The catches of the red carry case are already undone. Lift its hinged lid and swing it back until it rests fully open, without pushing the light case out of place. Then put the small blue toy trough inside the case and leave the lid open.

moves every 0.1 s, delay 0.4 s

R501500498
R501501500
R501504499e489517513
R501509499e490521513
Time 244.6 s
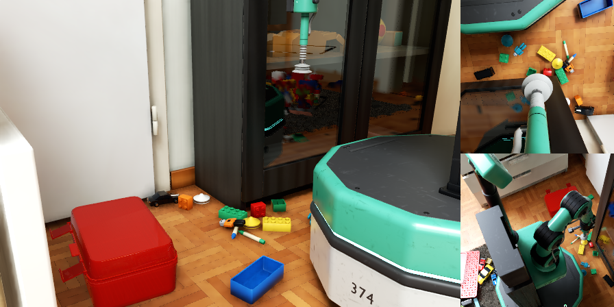C520 R543539501500600499417500445040e571395479

R501513499e490526513
R501517499e490530513
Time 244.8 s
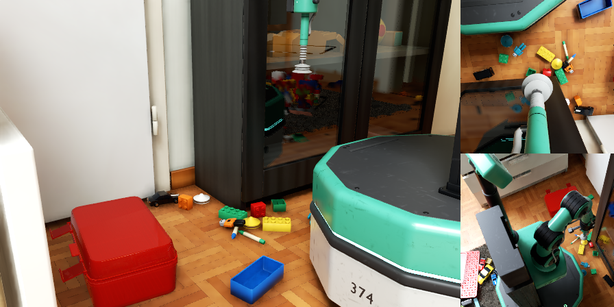C520 R543539501500600499417499445040e571395479

R501521499e489533513
R501525499e488536515
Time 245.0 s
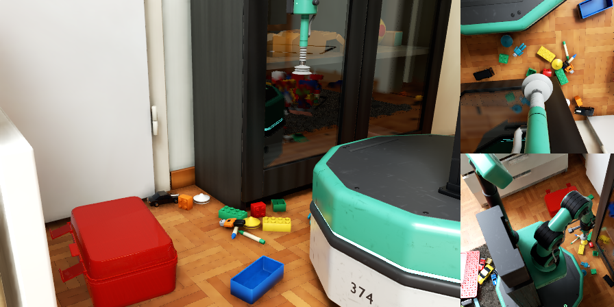C520 R543540501500600499417499445040e571395479

R501527500e487537515
R501526500e488537514
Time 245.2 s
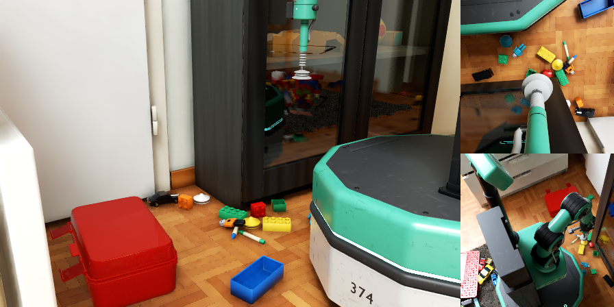C520 R543543501500600499417499445040e571398479

R501522499e491535512
R501522499e491534512
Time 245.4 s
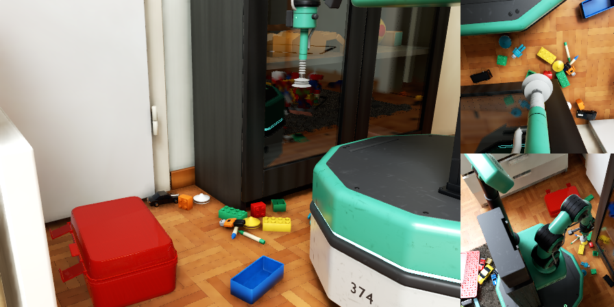C520 R543548500500600499417500445040e570403479

R501523499e490534512
R501522499e491533512
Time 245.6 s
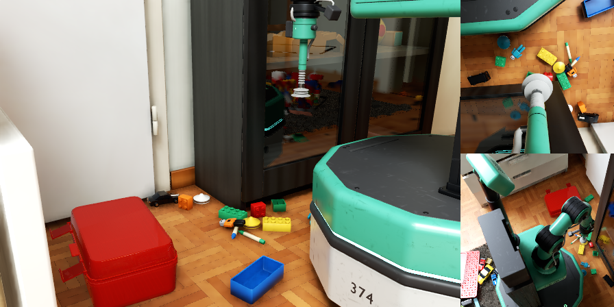C520 R543553501500600499417499445040e570408480

R501521499e491533511
R501522499e491533512
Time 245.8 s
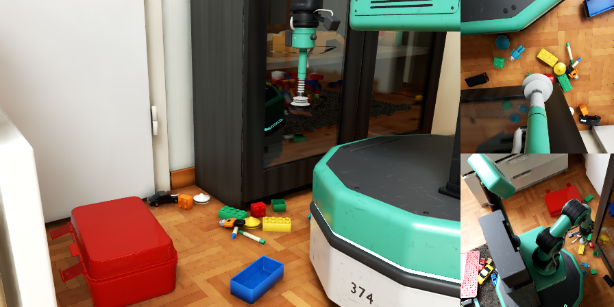C520 R543559501500600499417499445040e570413480

R501522499e491533512
R501522499e491533512
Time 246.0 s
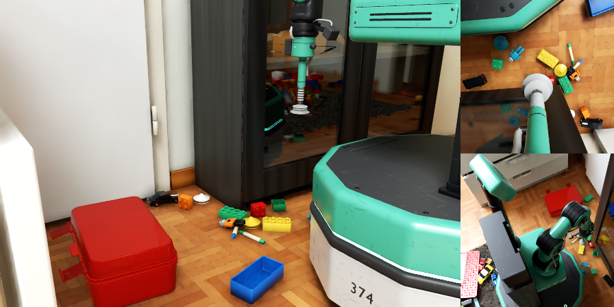C520 R543564501500600499417499445040e569418480

R501521500e491532511
R501520500e491532511
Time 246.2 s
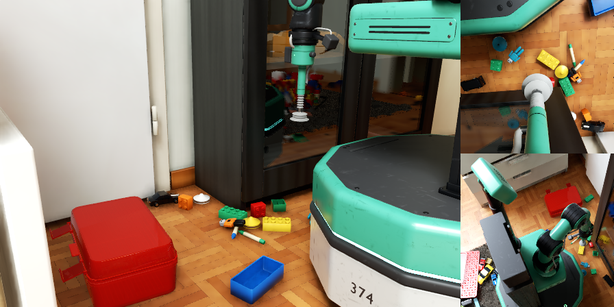C520 R543568500500600499417499445040e570422480

R501519499e492531511
R500519499e492531510
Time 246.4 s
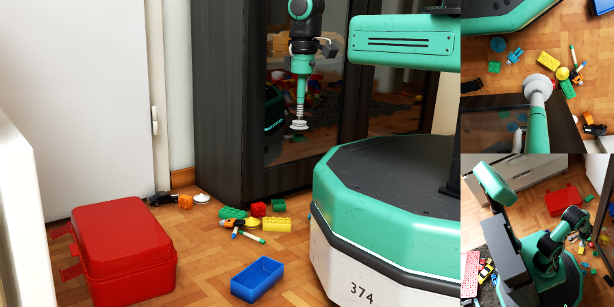C520 R543572500500600499417499445040e569427480

R501521499e491532511
R501521500e491532511
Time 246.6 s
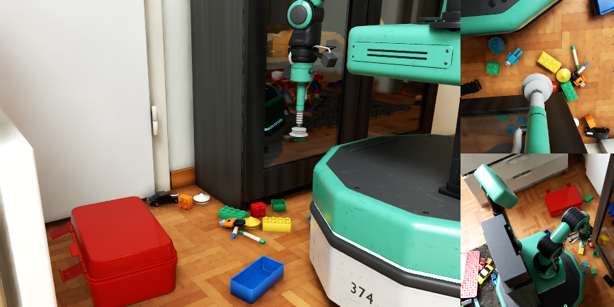C520 R543577501500600499417500445040e569432480

R501521500e491532511
R501521499e491532511
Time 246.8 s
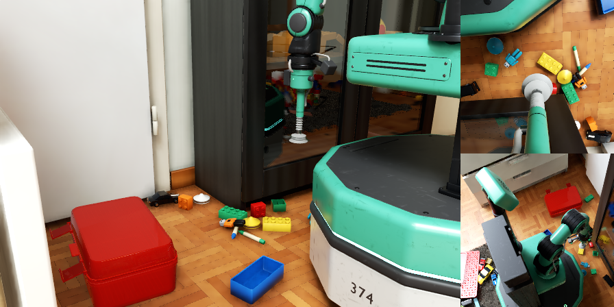C520 R543581500500600499417499445040e570436480

R501520499e491531511
R500520500e491531511
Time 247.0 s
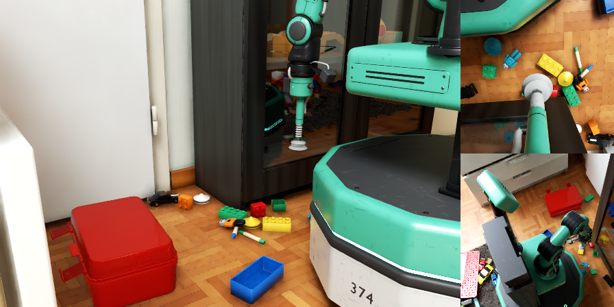C520 R543586500500600499417500445040e570440480

R500519500e492530510
R501519499e492530510
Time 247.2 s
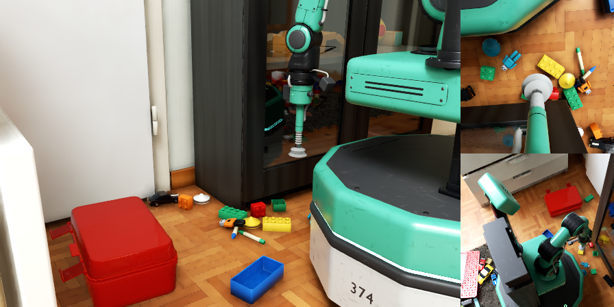C520 R543590501500600499417500445040e570445480

R501519499e492529510
R501519499e492529510
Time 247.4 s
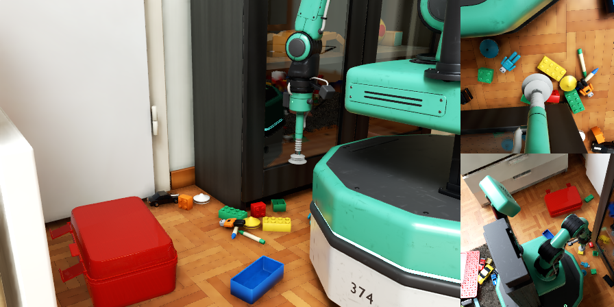C520 R543594500500600499417500445040e569449480

R500519500e492530510
R500517500e493529509
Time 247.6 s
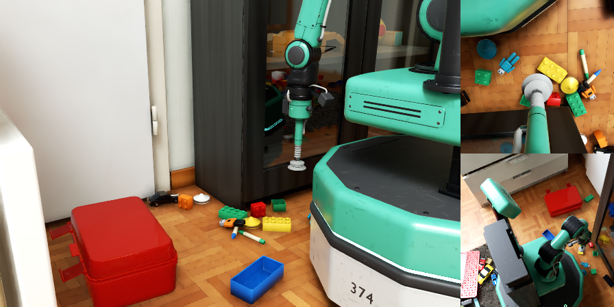C520 R543598501500600499417500445040e569453480

R501514500e495526508
R501510499e495521507
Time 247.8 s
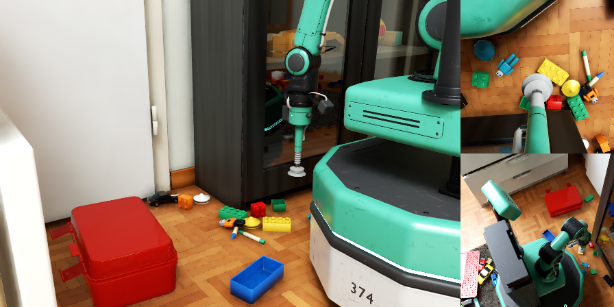C520 R543601500500600499417500445040e569457480

hold
hold
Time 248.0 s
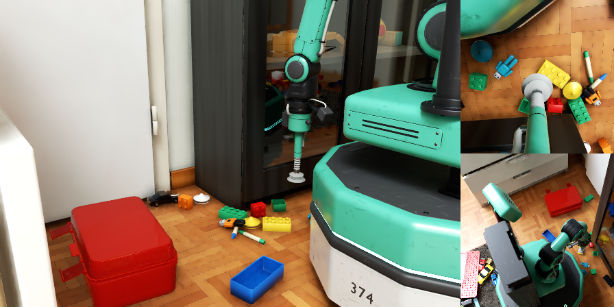C520 R543605500500600499417500445040e569461480

hold
hold
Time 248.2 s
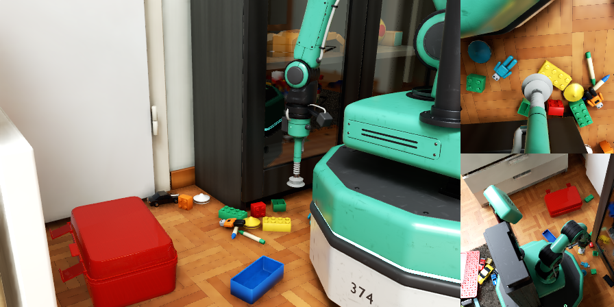C520 R543609501500600499417500445040e570464480

hold
R500499500502493497500
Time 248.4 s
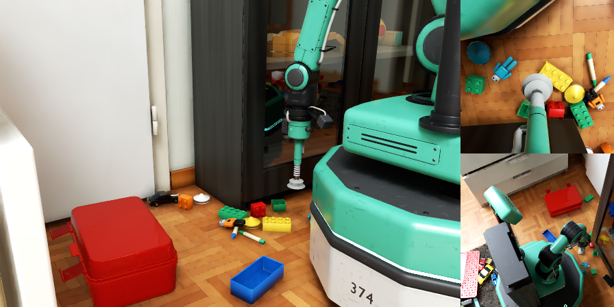C520 R543610500500600499417500445040e570466479

R499496500504485494500
R499495500506482493500
R499495500506482492500
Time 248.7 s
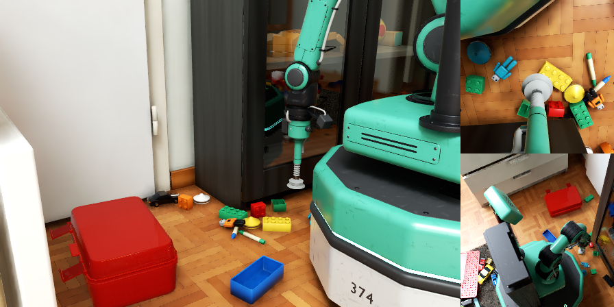C520 R543610500500600499417500445040e570466479

R500495499506482492500
R500495499505482492500
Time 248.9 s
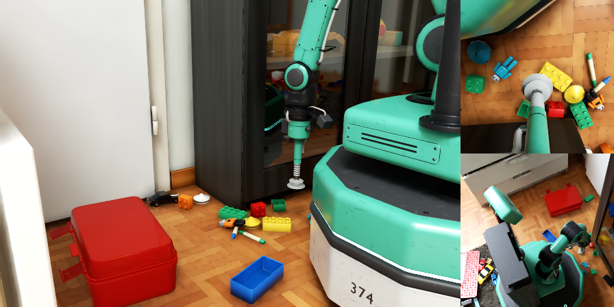C520 R543609500501600500419501442040e570466479

R500495499505482492500
R499495499505482492500
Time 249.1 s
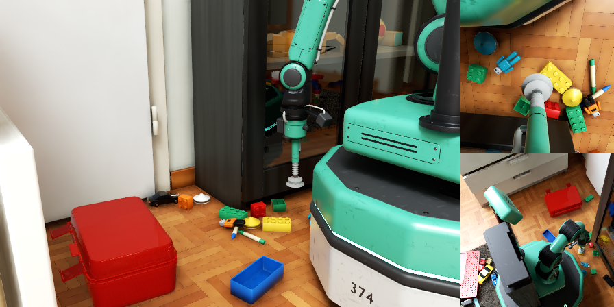C520 R543608501505600503425506434040e569466477

R500496499505482492500
R500496499505482492500
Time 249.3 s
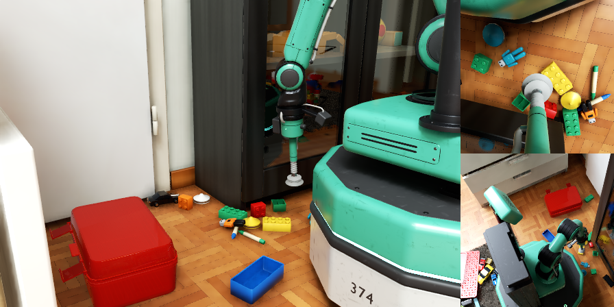C520 R543607501511599510437514423040e567466474

R500495500506482492500
R499495500506482493500
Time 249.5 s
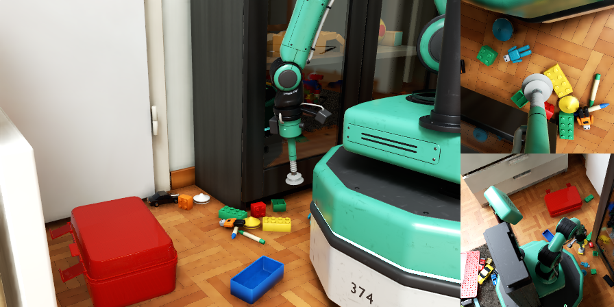C520 R542606501515598515449520417040e566466472

R499495499505482493500
R500495499505482492500
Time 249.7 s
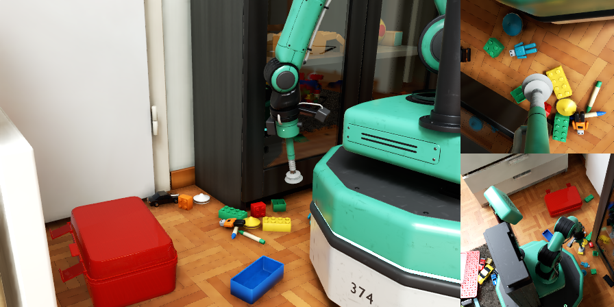C520 R542605501518596520462526411040e565466470

R500495499505482492500
R500496499505482492500
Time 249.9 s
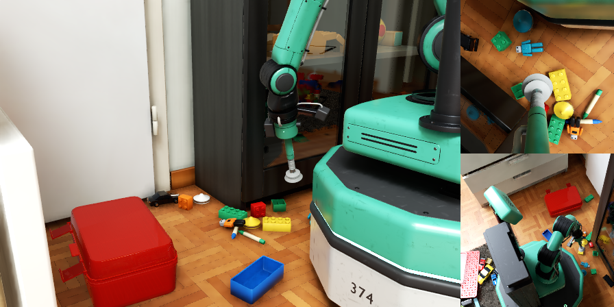C520 R542604501521594527475531408040e564467468

R500495499505482493500
R500495500505482493500
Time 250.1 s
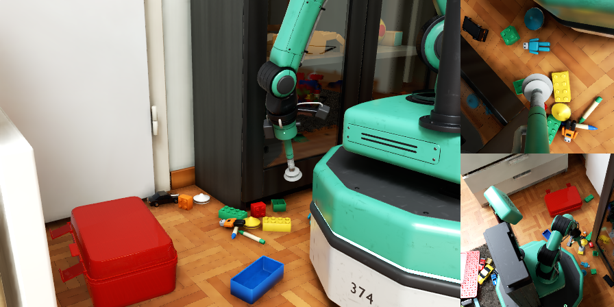C520 R541602501522592533489536407040e563467465

R498492500505483493500
R499490499505485493500
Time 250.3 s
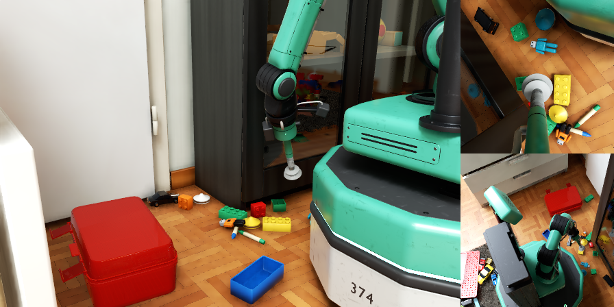C520 R541602501522590538500539408040e562467463

R499493499503491496500
hold
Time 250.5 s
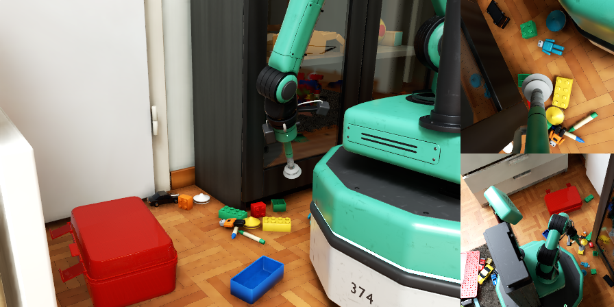C520 R541600501522587545518542411040e562467461

hold
R501500499500500500500
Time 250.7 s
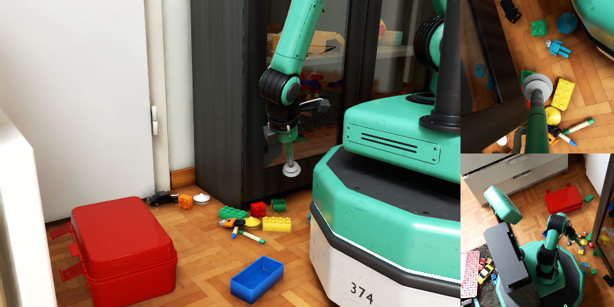C520 R541599501520584551531544416040e562467459

hold
R497501499500499501500
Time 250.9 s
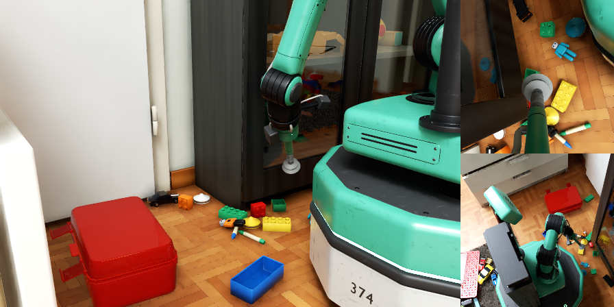C520 R540597501519582554539545419040e562467457

R485503499499497503500
R469505498498493506500
R452507496497489509500
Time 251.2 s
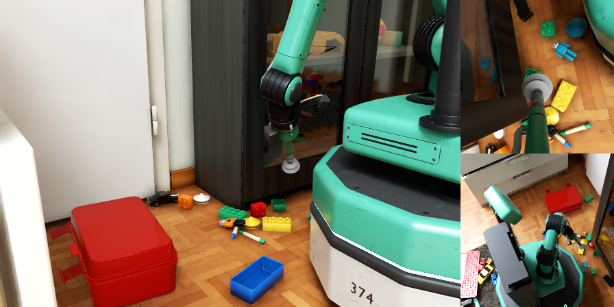C520 R540597501519582554540544420040e562467457

R437507492495486512500
R422505486494482515500
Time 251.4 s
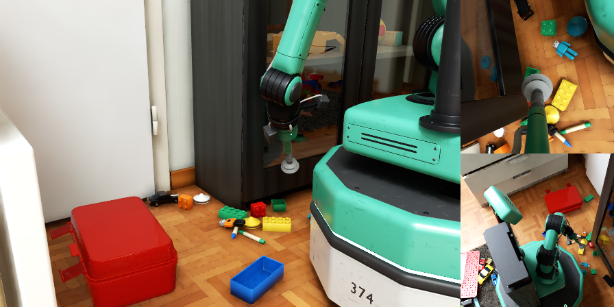C520 R539597501517582554540545420040e562467457

R410502479493478517500
R402498470492475518500
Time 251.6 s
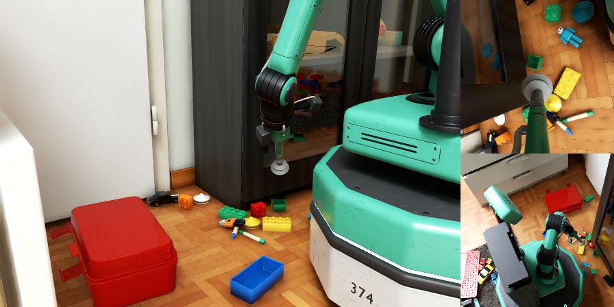C520 R533598501513583554541545421040e561468457

R399493461491471518500
R401489450491467517500
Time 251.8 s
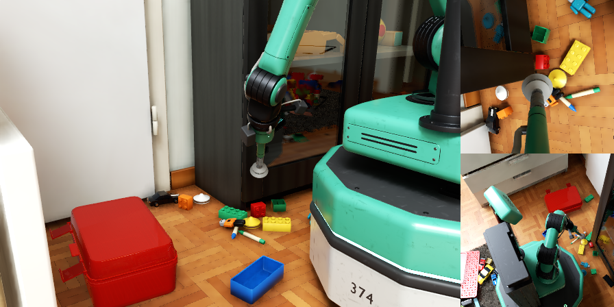C520 R516599499497586551547546425040e560469457

R407485440491464516500
R416481432491462515500
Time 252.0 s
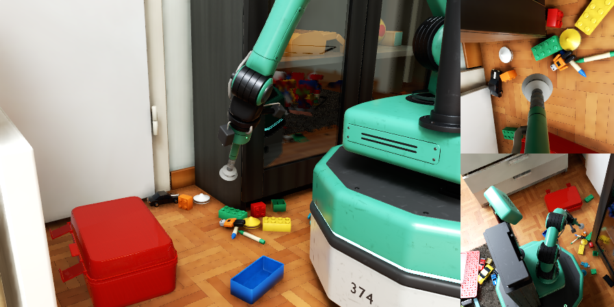C520 R496599494479587545553549430040e557471457

R428479427492461513500e468523505
R444481426493460510500e471528505
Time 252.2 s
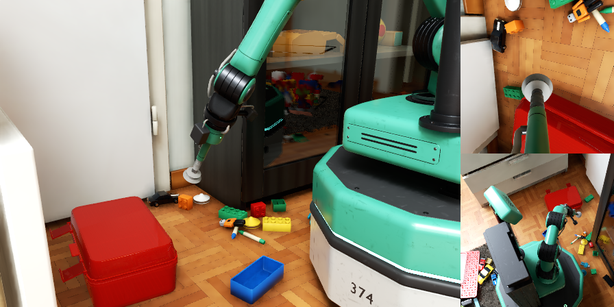C520 R475598486460586533561551439040e555474457

R459485422495457506500
R477490431498459502500
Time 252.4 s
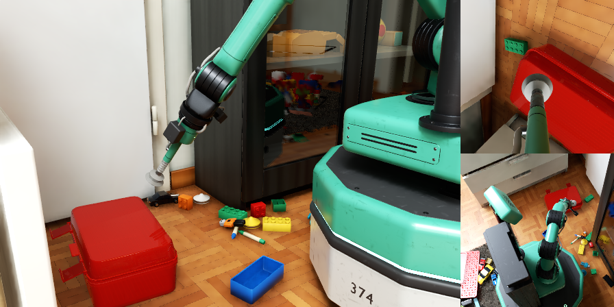C520 R455594473445582516569555453040e551477456

R492496445501464499500
R503502459503467496500
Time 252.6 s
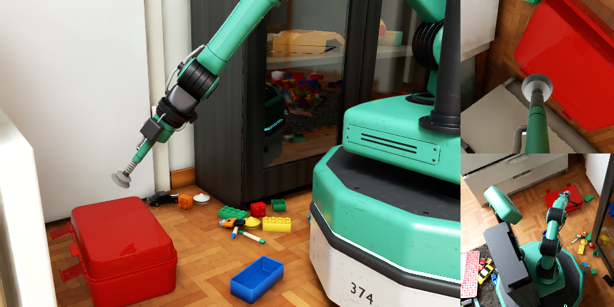C520 R442590460437578498574559467040e546479456

R511508472505471494500
R516511485508476492500
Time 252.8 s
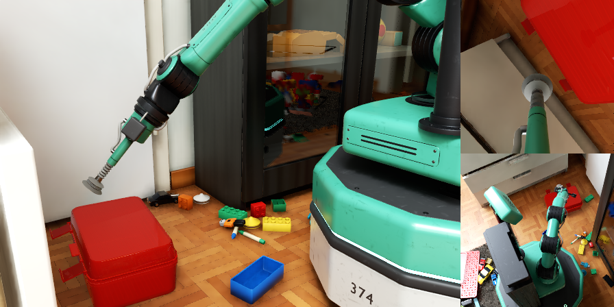C520 R433587443439575476579561490040e541483455

R519513495510480491500
R519512503511484491500
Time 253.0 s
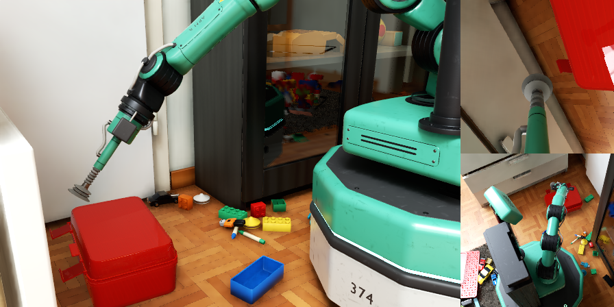C520 R432586435445576465580560506040e538487454

R519511509511488491500
R516509512510491492500
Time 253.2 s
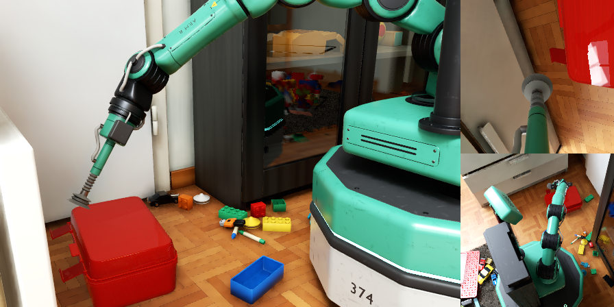C520 R434588428460581456578555530040e534491454

R514508512509493493500
R512505511508495495500
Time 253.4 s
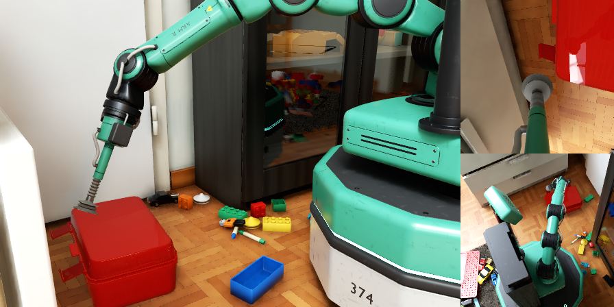C520 R438591427472586458576547545040e532495453

R509502508506497497500
R506501504
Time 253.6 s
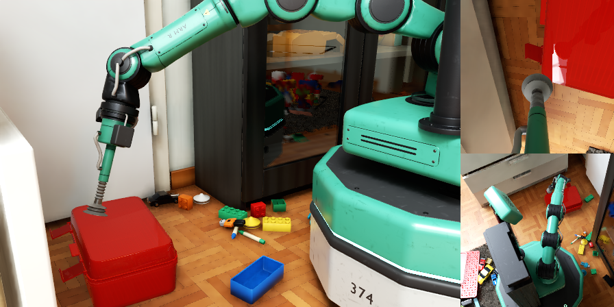C520 R440592429478590462575540552040e531498452

R504501501501500499500
hold
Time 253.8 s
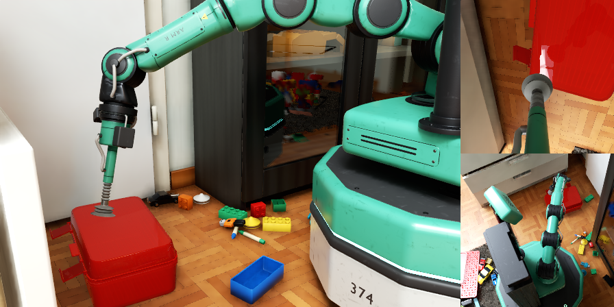C520 R443595432486594468574531560040e530500452

hold
R503503500
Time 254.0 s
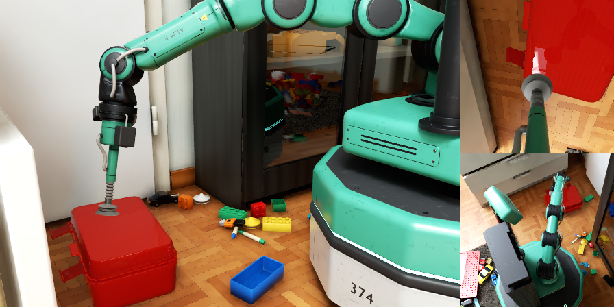C520 R444595433488595471573528562040e530501451

R503518500
R503534501500499500500
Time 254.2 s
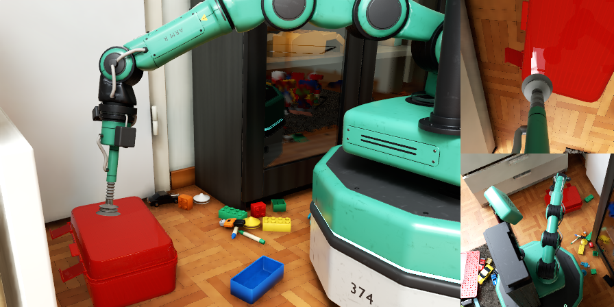C520 R445595434489595471573527562040e530501451

R504539502
R504531502
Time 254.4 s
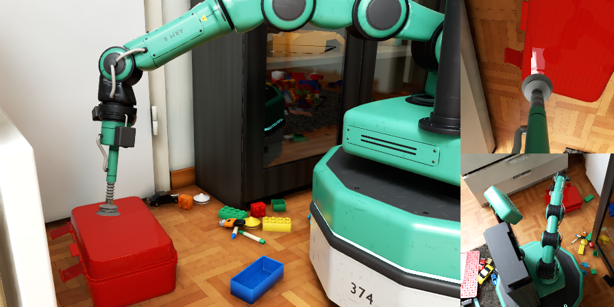C520 R445595434489595471574527562040e530501451

R503522501
R503516501
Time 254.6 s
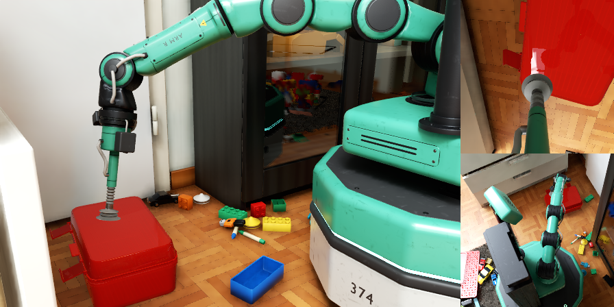C520 R445600434490595471573527562040e529503451

R504509501
R505505501
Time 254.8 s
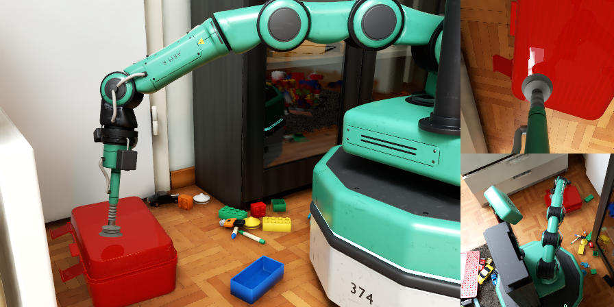C520 R445608434490595471573526563040e528510452

hold
R505502500500500500460
